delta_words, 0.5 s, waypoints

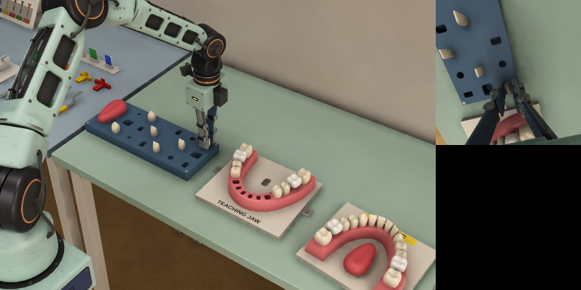R -19 950 1170, 0 100 0, 57 0 82, 15. Base. Camera 1002, 1 64 77, 100 -1 0

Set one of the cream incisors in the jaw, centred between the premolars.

R up 17 near 1 tipaway 0 close 14 B500500500
